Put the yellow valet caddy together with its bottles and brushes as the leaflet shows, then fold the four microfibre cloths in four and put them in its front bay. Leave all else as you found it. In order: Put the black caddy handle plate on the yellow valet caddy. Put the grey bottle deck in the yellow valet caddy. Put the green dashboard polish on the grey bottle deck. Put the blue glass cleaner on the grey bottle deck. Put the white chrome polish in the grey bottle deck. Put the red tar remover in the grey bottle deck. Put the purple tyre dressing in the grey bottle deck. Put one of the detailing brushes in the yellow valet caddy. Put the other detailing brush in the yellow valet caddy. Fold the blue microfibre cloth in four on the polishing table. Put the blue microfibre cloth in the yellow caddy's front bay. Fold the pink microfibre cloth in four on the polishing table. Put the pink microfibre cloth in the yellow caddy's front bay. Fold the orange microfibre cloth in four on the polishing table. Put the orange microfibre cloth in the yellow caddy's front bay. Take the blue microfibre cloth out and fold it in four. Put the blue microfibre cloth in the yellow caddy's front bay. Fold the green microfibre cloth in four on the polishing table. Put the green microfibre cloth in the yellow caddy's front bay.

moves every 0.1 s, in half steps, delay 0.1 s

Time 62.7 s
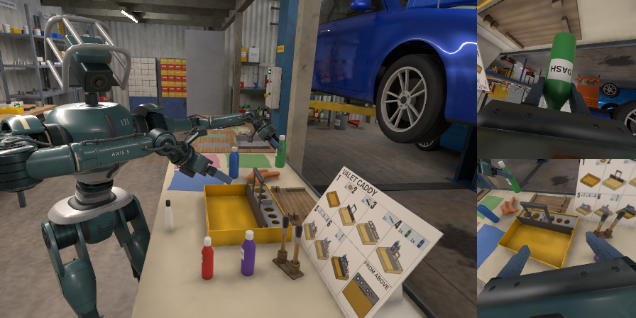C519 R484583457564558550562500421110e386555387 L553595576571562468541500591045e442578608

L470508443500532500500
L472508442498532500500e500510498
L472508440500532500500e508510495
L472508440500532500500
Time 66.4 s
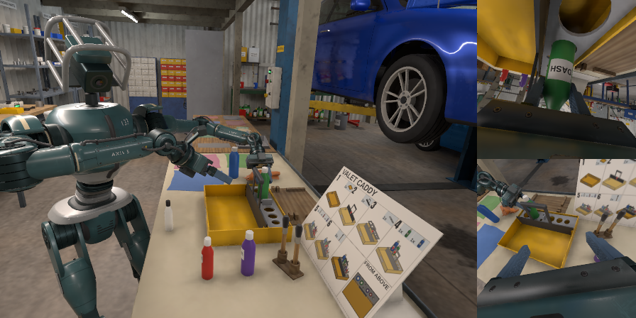C519 R484583457564558550561500421110e386555387 L528619528518562424597500523045e452577604

L498512500
L498510500
L500510500
L500512502e504490500
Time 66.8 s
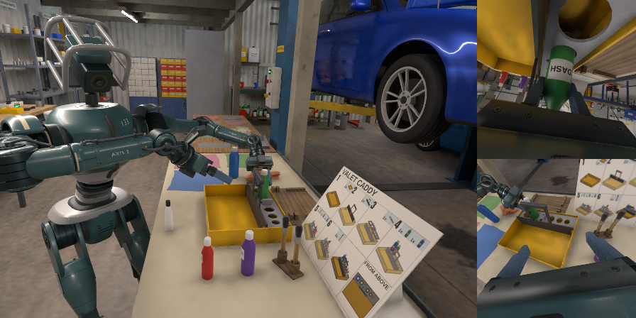C519 R484583457564558550561500421110e386555387 L528621528518562424597500523045e452577604

L500512500
L500510500
L500510500
L500510500
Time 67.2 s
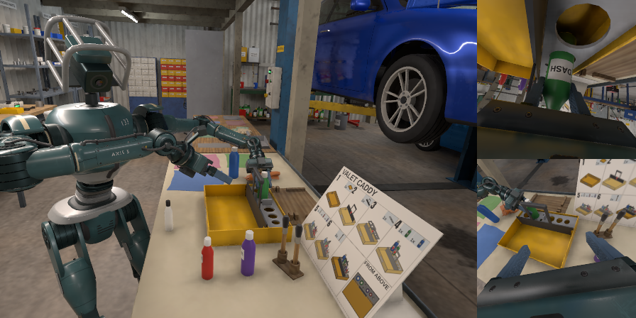C519 R484583457564558550561500421110e386555387 L528624528518562424597500523045e453576604

L500510500e504488500
L500500500e500500500
hold
hold
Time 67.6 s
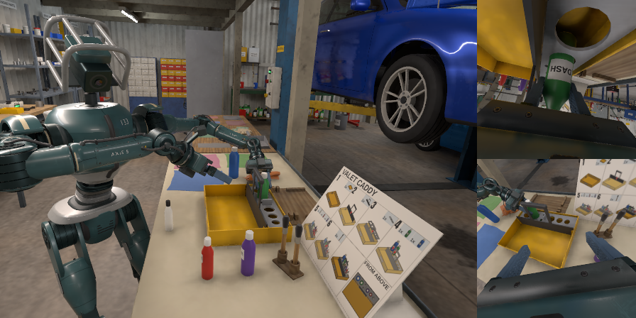C519 R484583457564558550561500421110e386555387 L528624528518562424597500523045e453575604

hold
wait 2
L500500500500500500510
hold
hold
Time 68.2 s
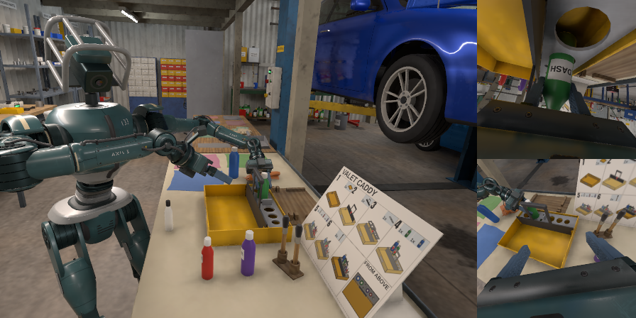C519 R484583457564558550561500421110e386555387 L528624528518562424597500523045e453576604

hold
hold
hold
L495488515
L493474531
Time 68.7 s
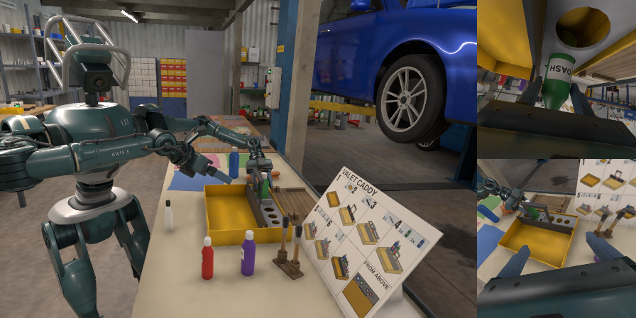C519 R484583457564558550561500421110e386555387 L528624528518562424597500523055e453576604

L490468539
L489470537
L491470537
L493472535
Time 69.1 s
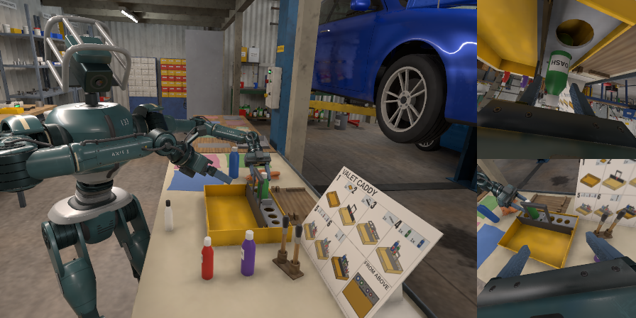C519 R484583457564558550562500421110e386555387 L526618536518562424597500523055e448578606

L494482523
hold
hold
hold
L500500500
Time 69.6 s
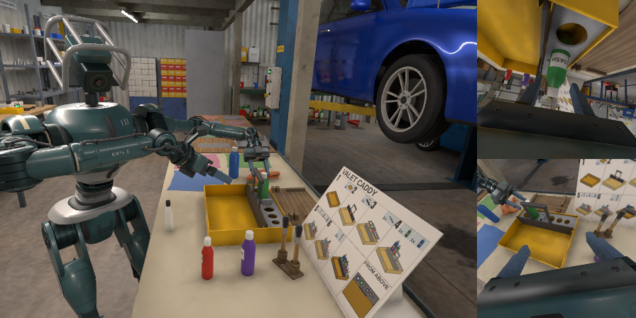C519 R484583457564558550561500421110e386555387 L525615540518562424597500523055e445578607

L498498504502502500500
L491484529512502503500
L481468556525502506500
L475458573531500507500e487490507
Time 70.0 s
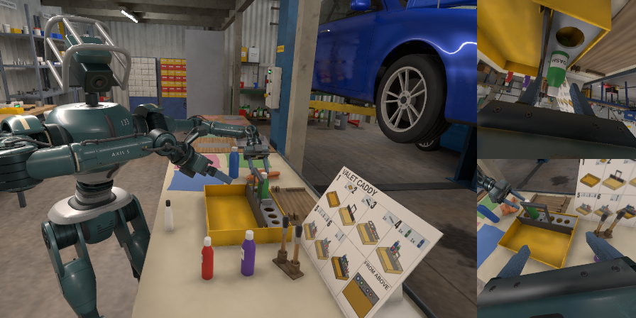C519 R484583457564558550562500421110e386555387 L524613544517567427597500523055e444578608

L475456573533502509500e490490505
L477456574533502509500e498488502
L477456574533502509500
L475458575533502507500
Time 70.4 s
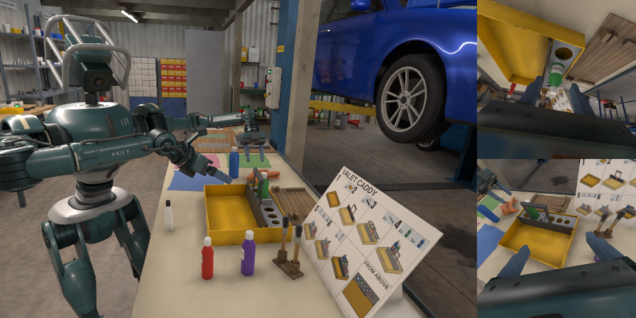C519 R484583457564558550562500421110e386555387 L519603559512582445598500522055e442575609

L473458575533502507500
L473466577533502507500
L469474581531502507500
L466488584527504506500e477476510
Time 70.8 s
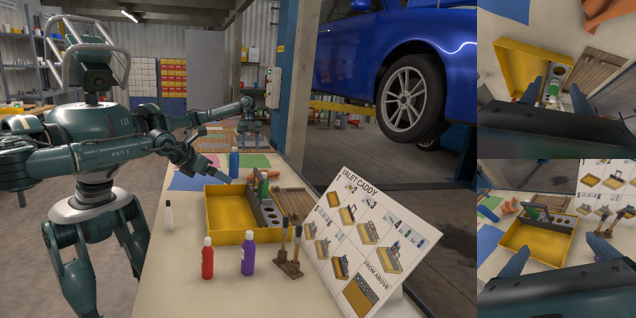C519 R484583457564558550562500421110e386555387 L514596575508593465598499521055e441572610

L464498586523504506500e463466514
Re500498500 L462504586521504506500e455456514
Re500500500 L462504586520502504500e453450512
L462506586522502504500e453448508
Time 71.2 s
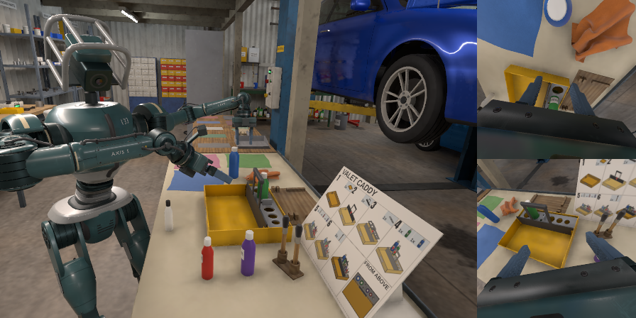C519 R484583457564558550562500421110e386554387 L506595593503598480598500518055e435565612

L462504586522504504500e454446504
L462502586522504504500
L466500582520504504500
L479502552512502503500
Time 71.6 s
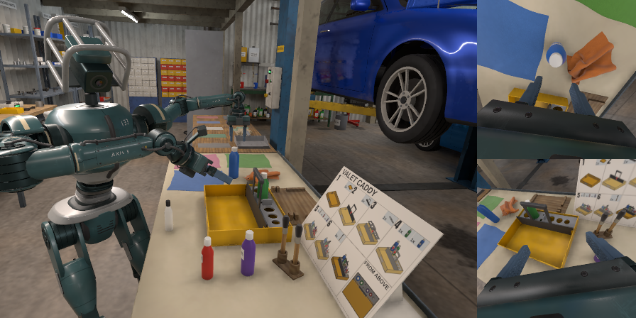C519 R484583457564558550561500421110e386555387 L498596611501600496599500516055e425555614

L492502521
hold
hold
hold
L500520500
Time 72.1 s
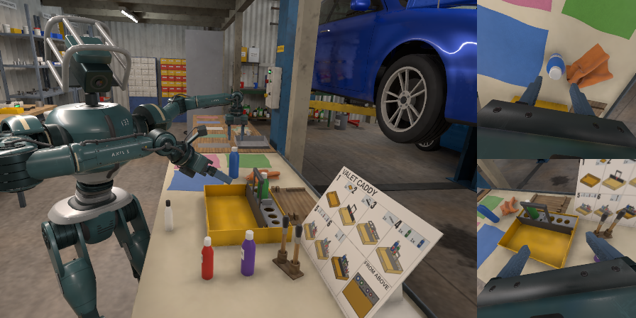C519 R484583457564558550561500421110e386555387 L497596616500600500599500516055e423554614

L498540500
L496550502
L498548502502498498500
L498548502
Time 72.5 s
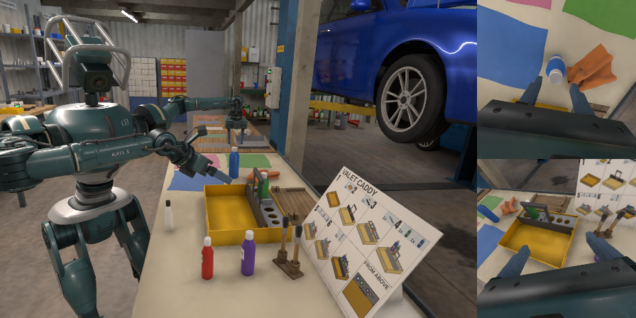C519 R484583457564558550562500421110e386555387 L496602616500600500599500515055e422555614

L496546502e496516502
L498530502
L500510500
hold
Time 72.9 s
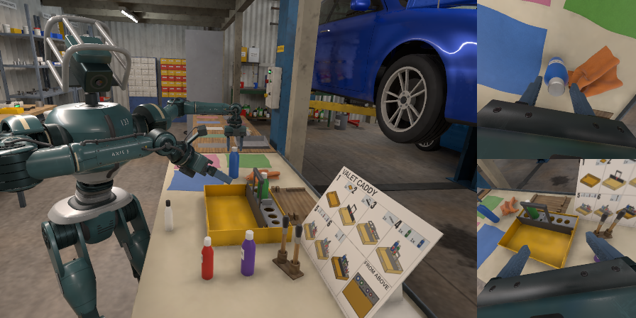C519 R484583457564558550562500421110e386555387 L496611616501600500599499516055e421558614

hold
hold
L500500500500500500491
hold
hold
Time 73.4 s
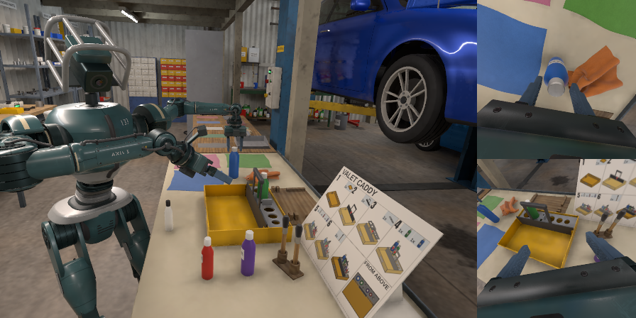C519 R484583457564558550562500421110e386555387 L496611616501600500599499516054e421557614

L500500500500500500491
hold
L500500500500500500491
hold
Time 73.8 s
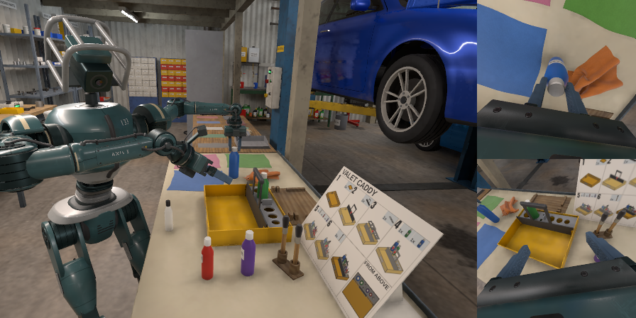C519 R484583457564558550561500421110e386555387 L496611616501600500599499516037e421557614

L500500500500500500491
hold
hold
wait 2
L502470498498500502500
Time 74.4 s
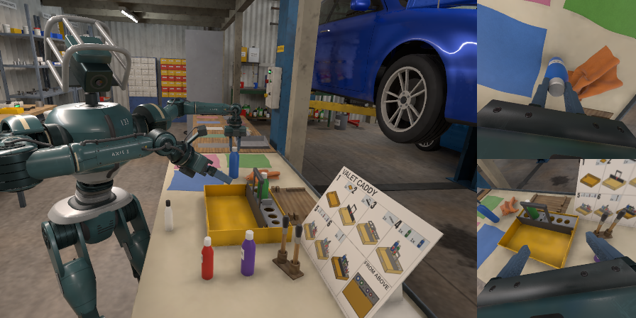C519 R484583457564558550561500421110e386555387 L496611616501600501599499516029e421557614

L505442491
L513432473
L518440458
L523446450
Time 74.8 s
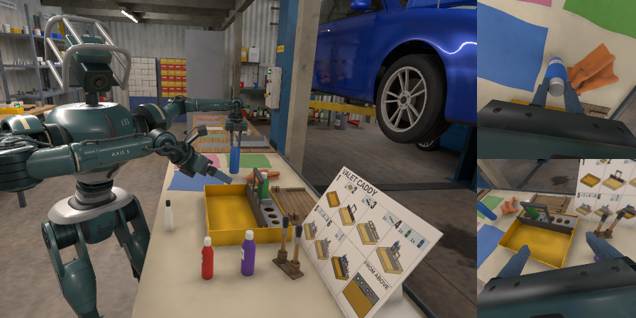C519 R484583457564558550561500421110e386555387 L497602614500600500599500516029e423555614

L525452445e529474491
L527468441
L526482435
L530492433
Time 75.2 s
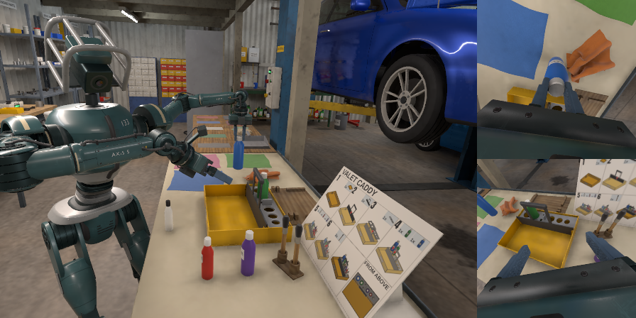C519 R484583457564558550561500421110e386555387 L502593603500600500599500516029e429551612

L530496431
L530498431
L530498431
L530498431
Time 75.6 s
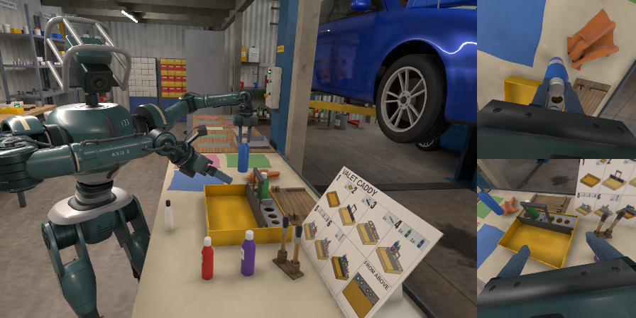C519 R484583457564558550561500421110e386555387 L508592588500600500599500516029e438551610

L530498431
L530498431
L530498431
L530498431
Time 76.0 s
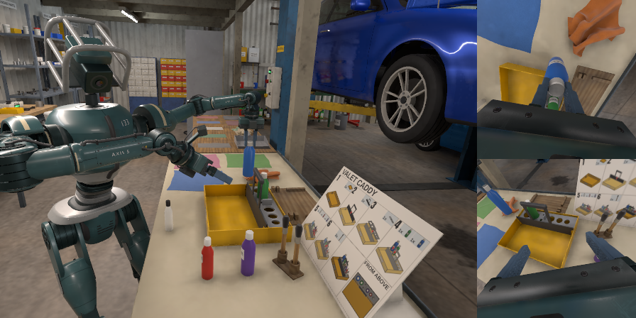C519 R484583457564558550561500421110e386555387 L514592574500600500599500516029e449553606

L532498431
L530500433
L530506433500500500500
L528514433
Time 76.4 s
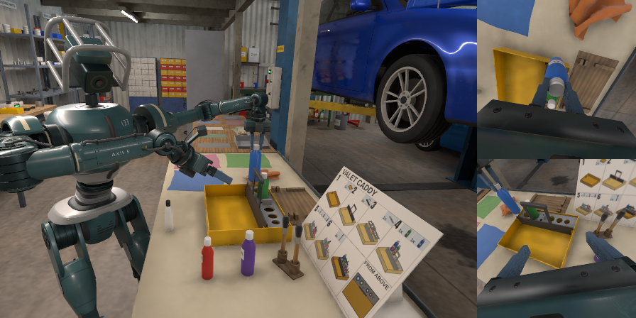C519 R484583457564558550561500421110e386555387 L521592559500600500599500516029e461559599

L524518437
L514514460
L505504485
hold
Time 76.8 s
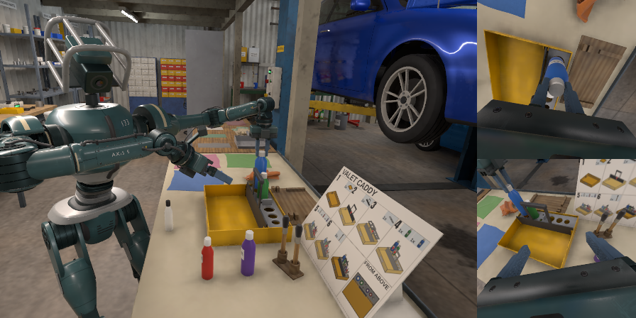C519 R484583457564558550561500421110e386555387 L526595547500600500599500516029e470564592

hold
hold
hold
L500502502
L502506504
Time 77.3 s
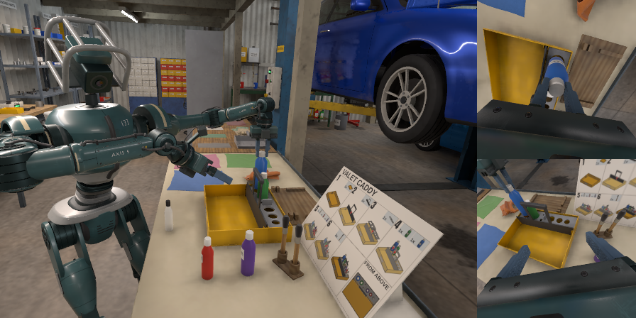C519 R484583457564558550562500421110e386555387 L526595547500600500599500516029e470564592

L502510504
L502510502
L500510500
L500510500
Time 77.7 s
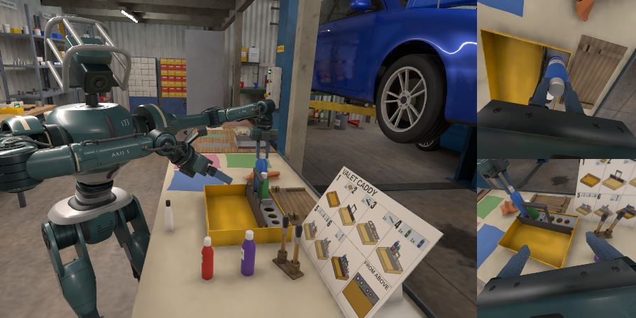C519 R484583457564558550562500421110e386555387 L526597548500600500599500516029e470564592

L500510500
L498510500
L498510500
L500510500
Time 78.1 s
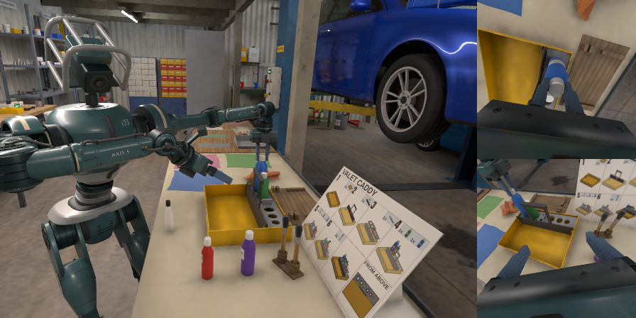C519 R484583457564558550561500421110e386555387 L526600548500600500599500516029e469564593

L500510500
L500510500
L500510500
L498510500
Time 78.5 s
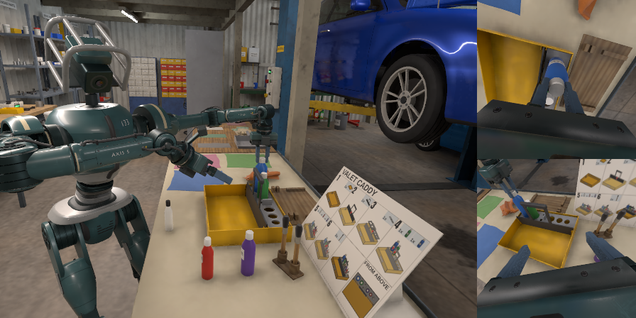C519 R484583457564558550561500421110e386555387 L526602548500600500599500516029e469564593

L498510500
L500510500
L500510500
L500510500
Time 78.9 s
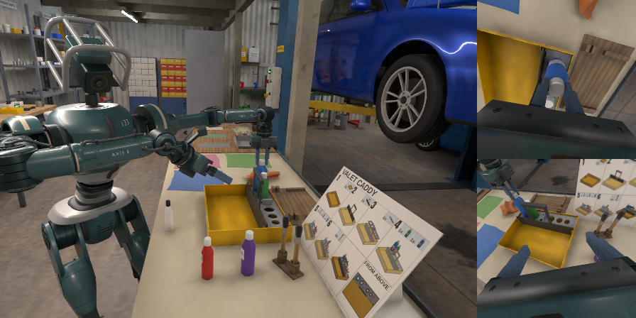C519 R484583457564558550561500421110e386555387 L526605548500600500599500516029e468564594

L500510500
L500510500
L498510500
L498510500
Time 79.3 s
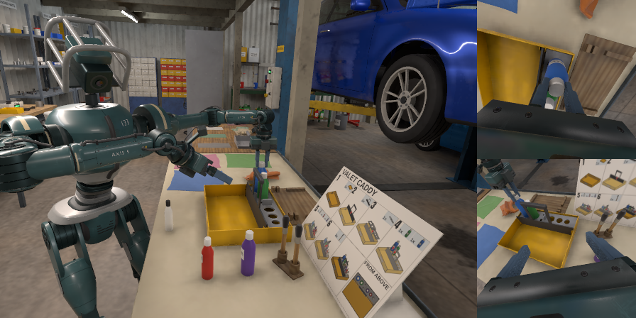C519 R484583457564558550562500421110e386555387 L526607548500600500599500516029e468564594

L500510500
L500510500
L500510500
L500510500
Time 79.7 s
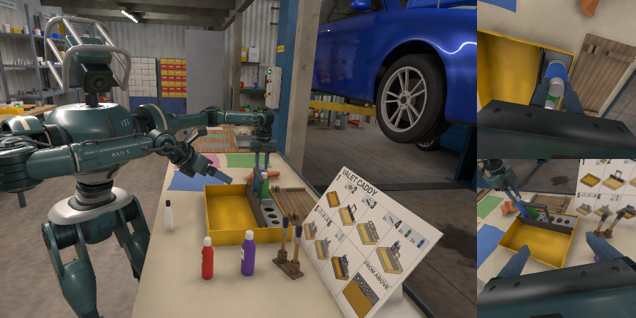C519 R484583457564558550562500421110e386555387 L526609548500600500599500516029e468563594

L500498500
hold
hold
hold
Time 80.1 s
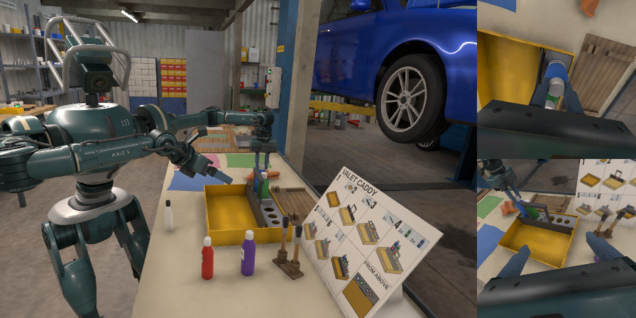C519 R484583457564558550562500421110e386555387 L526609548500600500599500516029e468563594

hold
hold
L500500500500500500517
hold
hold
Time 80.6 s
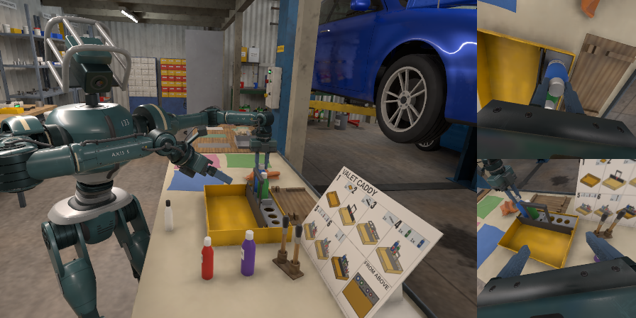C519 R484583457564558550561500421110e386555387 L526609548500600500599500516033e468563594

hold
hold
hold
L500478500
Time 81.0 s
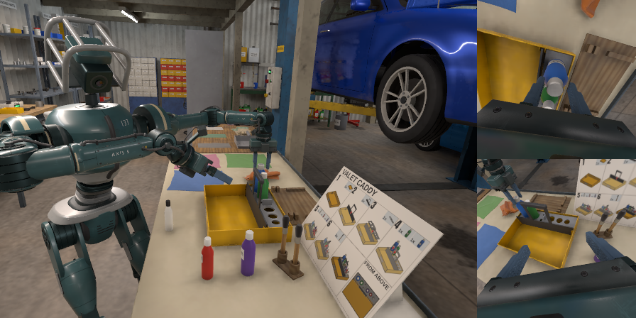C519 R484583457564558550562500421110e386555387 L526609548500600500599500516046e468563594

L500454500
L500442500
L500444500
L500446500
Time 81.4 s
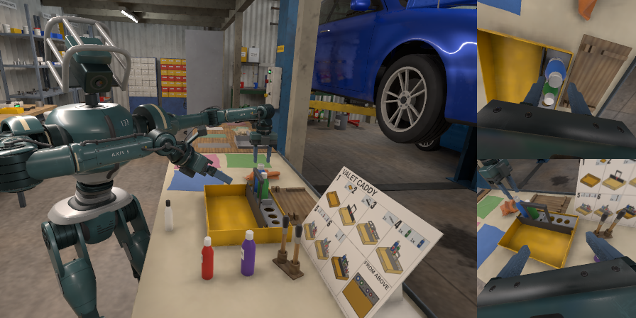C519 R484583457564558550561500421110e386555387 L526601548500600500599500516046e469564593

L500448500
L500468500
L500488500
hold
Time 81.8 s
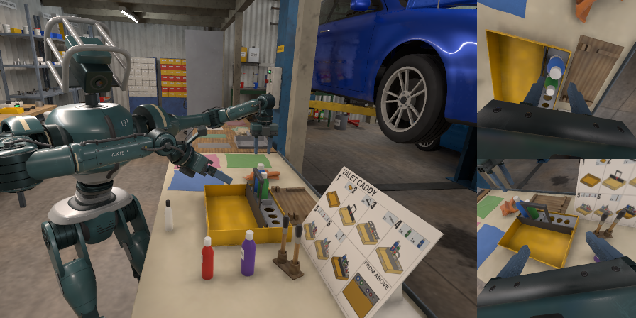C519 R484583457564558550561500421110e386555387 L526592548500600500599500516046e471565591

hold
R491500471 L470500483500500500494
R483500443 L437500466
R477500428 L418500458
R477498430500498500500 L418500458
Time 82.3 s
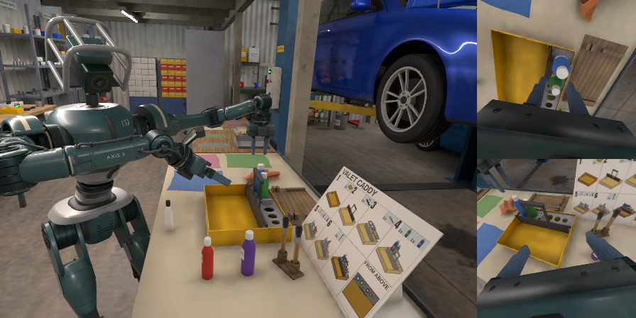C519 R482583451564558550561500421110e383557384 L520592545500600500599500516040e469563593

R481500429 L422502459
R481500429500498500500e462514479 L424502457
R479500430e458510480 L427504449500504502500
R479500430 L432508442500510502500
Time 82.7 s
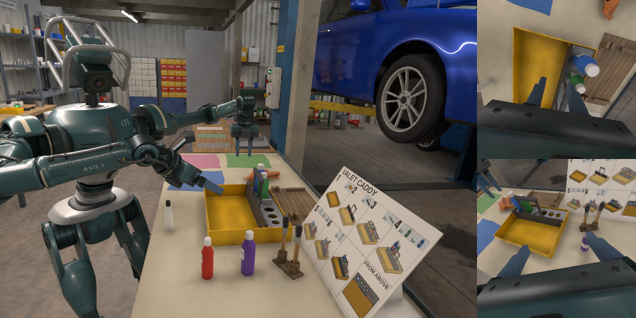C519 R478583437564558551562500422110e374561379 L503592536501600500599499516040e465561596

R481500429 L436512438500512502500
R481500431500498500500 L438512438498512502500
R479500430 L438512438498512500500e535518465
R479500430 L438512438500512500500e542522454
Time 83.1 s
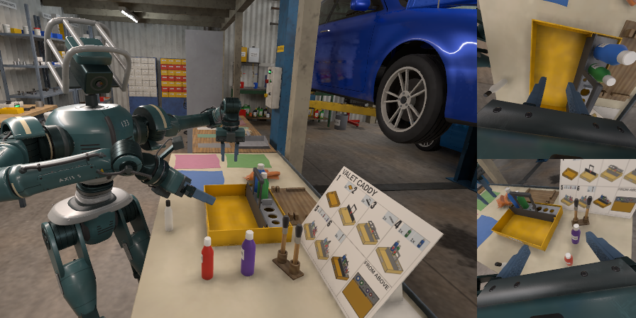C519 R473583422563558551563500422110e367564376 L490594524500600500600500509040e470565592

R479500430 L436512438500510500500
R479502430500498502500 L436514438500510502500
R479500430 L438512438500512502500e546522431
R481500429 L438512438500512502500e543508428
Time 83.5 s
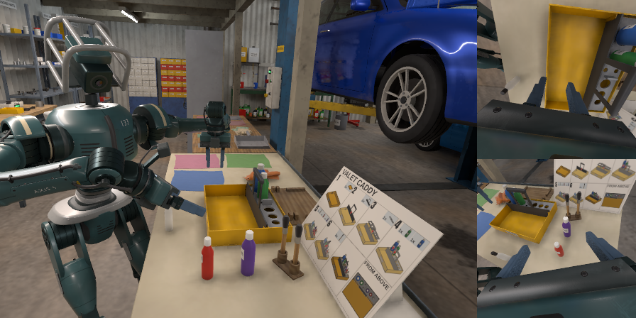C519 R469583407563558552564500423110e361566374 L476597511500600500600500501040e479570580

R479500432e484500496 L436512438498512500500e537492426
R479500432e486498499 L436512440498512500500e535490424
R479498430500498498500e490500497 L436514442500510500500e531480419
R479502430e494502499 L436520444500510502500e527478419
